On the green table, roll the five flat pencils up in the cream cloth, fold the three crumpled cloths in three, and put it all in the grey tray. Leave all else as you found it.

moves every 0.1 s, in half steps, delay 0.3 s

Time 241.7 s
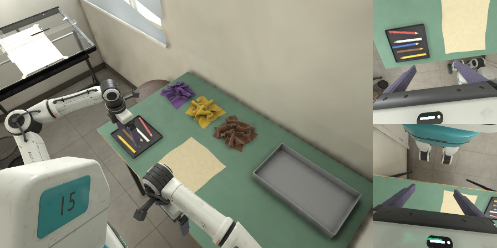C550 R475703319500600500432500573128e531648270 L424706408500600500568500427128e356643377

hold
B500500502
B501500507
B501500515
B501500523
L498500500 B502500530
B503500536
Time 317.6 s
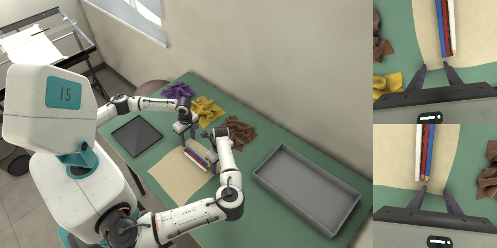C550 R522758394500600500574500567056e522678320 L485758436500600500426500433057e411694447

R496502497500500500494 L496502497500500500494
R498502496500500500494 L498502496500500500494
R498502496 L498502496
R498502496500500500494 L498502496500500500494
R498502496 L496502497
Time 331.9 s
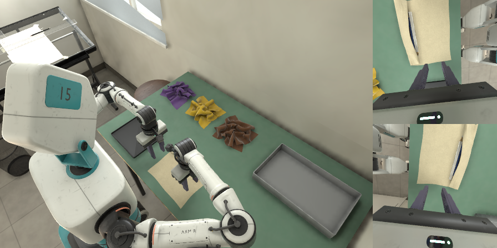C550 R489736364500600500573500569044e524666297 L451736404500600500427500431044e398682456

hold
L502502500
R498502498 L506502499500500500503
L512500499
R498504496 L518500498500500500505
R496504497 L524502497
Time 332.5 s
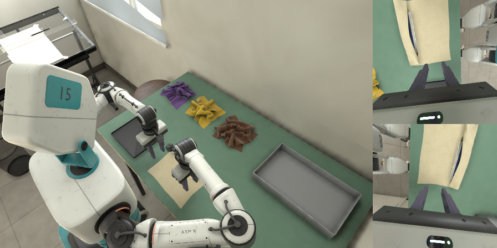C550 R489736364500600500573500569044e524666297 L452736404500600500427500432044e399682456

R495506495 L528502497500500500503
R493506495 L534502496
R493506493 L538504495500500500503
R491508493 L542504495
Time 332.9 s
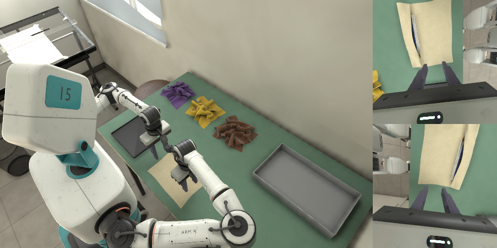C550 R489736363500600500573500569044e524666296 L455736404500600500427500432049e401682454

R491508493 L544506495500500498504
R491508491 L546508495
R491510491 L546510495500500500503
R491510491 L546512495
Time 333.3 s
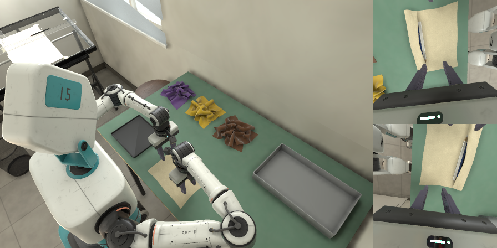C550 R487738361500600500573500569044e525667296 L465737402500600500427499432059e408682451

R491510489 L546514495502500498503
R491510491 L544516495
R491510491 L540520495
R489510491 L534524498
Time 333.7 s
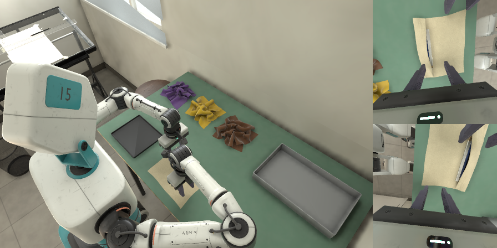C550 R485740359500600500573500569044e525668296 L475739401499600500427499432065e414683446

R489510491 L526526497500500500503
R491508491 L520530496
R493508491 L514532498
R493508493 L508530499500500498500
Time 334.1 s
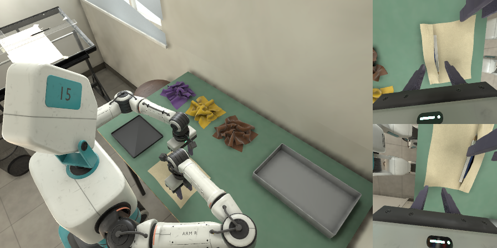C550 R483743357500600500573500569044e525669295 L483744400500600500427500432068e420684441

R493506495 L504530500
R493506495 L502528502
R493506495 L502524500
R495504495 L500520500
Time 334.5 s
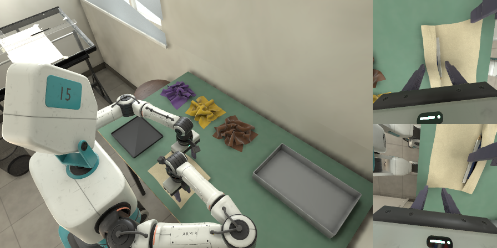C550 R481744355500600500573500569044e525670295 L486751400500600500427500432068e422688439

R498504496 L500516500
L500510502
R498502498 L500506500
hold
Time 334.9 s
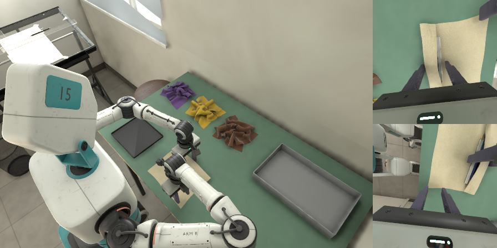C550 R480745354500600500573500569044e525670295 L486756400500600500427500432068e421691438

R500500500
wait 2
L500500500500500500497
L502500502
hold
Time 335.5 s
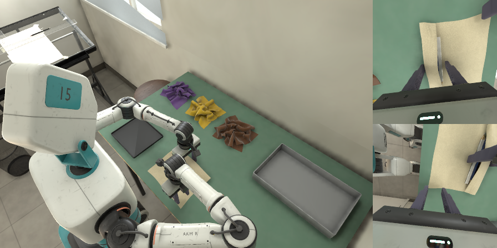C550 R479746354500600500573500569044e525670294 L486757400500600500427500432068e421691438

hold
L502500500
L502500502500500500497
hold
L500500502500500500497
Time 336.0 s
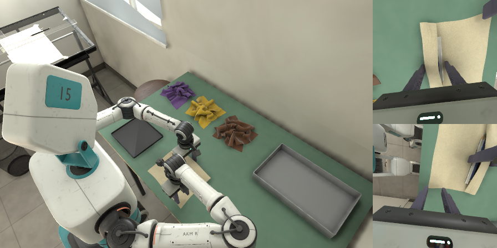C550 R479746354500600500573500569044e525670294 L486757400500600500427500432065e421691438

hold
L500500500
L500500500500500500497
hold
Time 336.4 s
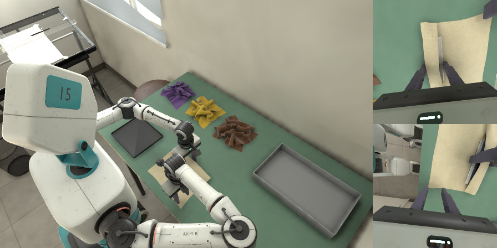C550 R479746354500600500573500569044e525670294 L487757401500600500427500432059e421691438

L502500500500500500497
L502500502
L502500502500500500497
hold
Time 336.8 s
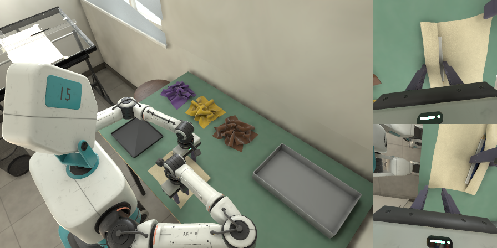C550 R479746354500600500573500569044e525670294 L487757401500600500427500432056e421691438

L500500500500500500497
hold
L502500502500500500497
hold
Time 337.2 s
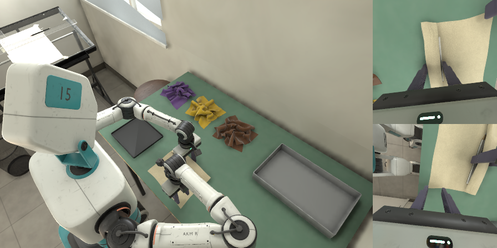C550 R479746354500600500573500569044e525670294 L487757401500600500427500432050e422691438

L502500502500500500497
hold
L502500502500500500497
hold
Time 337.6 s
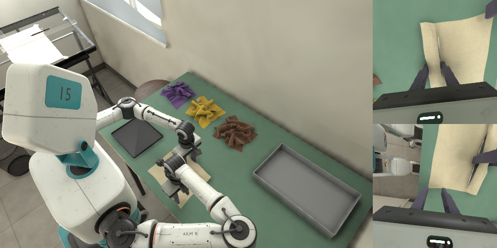C550 R479746354500600500573500569044e525670294 L487757401500600500427500432044e422691438

L502500502
hold
hold
hold
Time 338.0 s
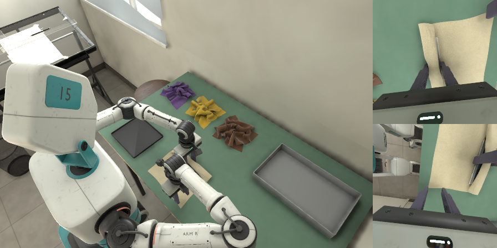C550 R479746354500600500573500569044e525670294 L488757401500600500427500432041e422691438

hold
hold
hold
hold
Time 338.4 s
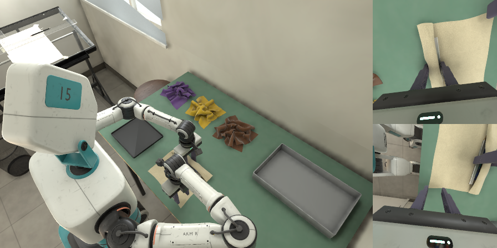C550 R479746354500600500573500569044e525670294 L488757402500600500427500432041e422691438

hold
hold
hold
hold
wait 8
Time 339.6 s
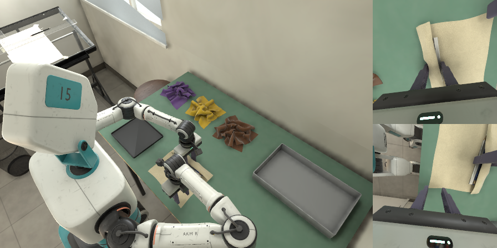C550 R479746354500600500573500569044e525670294 L488757402500600500427500432041e422691438

hold
hold
hold
hold
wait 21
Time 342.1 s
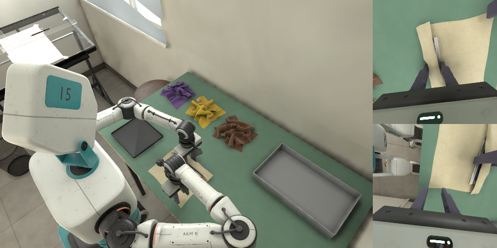C550 R479746354500600500573500569044e525670294 L488757402500600500427500432041e422691438

hold
hold
hold
hold
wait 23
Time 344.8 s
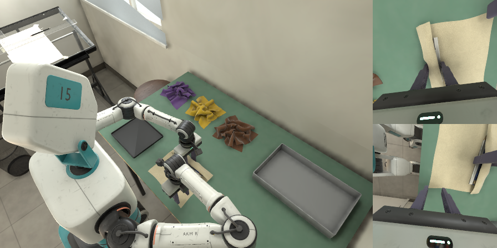C550 R479746354500600500573500569044e525670294 L488757402500600500427500432041e422691438

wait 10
L500500500500500500513
hold
hold
hold
hold
hold
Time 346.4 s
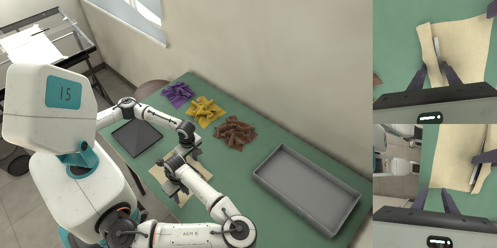C550 R479746354500600500573500569044e525670294 L488757402500600500427500432054e422691438

hold
L500496500
L500494500
R500502500 L500490500e502488502
L500484500
R498502500 L498478500
R498504500 L496474500
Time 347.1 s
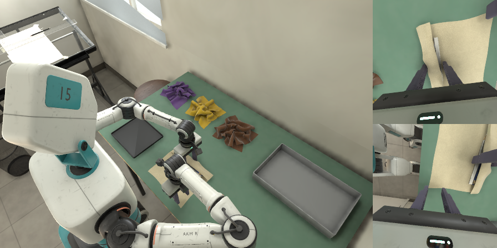C550 R479746354500600500573500569044e525670294 L488757402500600500427500432054e422691438

R498506500 L492472499
R500506500 L486470498
R498506500 L475472497
R498506500 L467472496
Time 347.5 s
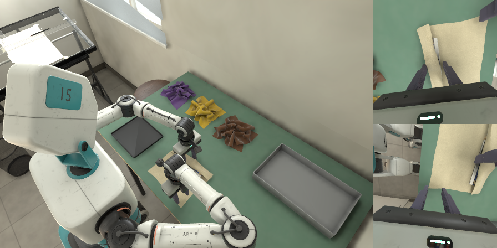C550 R479746354500600500573500569044e525671295 L487752401500600500427500432054e422688438

R498506498e498496504 L459476495
R498506498 L451482494500500500497
R500506500 L442488491
R498508500 L438492489500500502496
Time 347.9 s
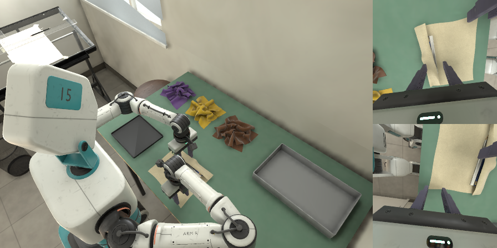C550 R479748354500600500573500569044e525672295 L482746401500600500427500432054e419686441

R498508500 L436496489
R498508500 L437502491
R498508500 L437506491
R498506500 L439508491498500502497
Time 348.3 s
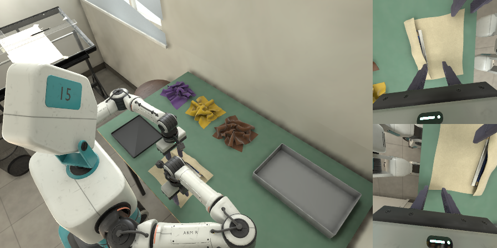C550 R479749354500600500573500569044e525672295 L472743399501600500427501432050e413685447

R498506500 L441510491e470504518
R498508500 L444514491e475504513
R498506500 L451518492e477506511
R498506500 L459520493500500500496e479510509
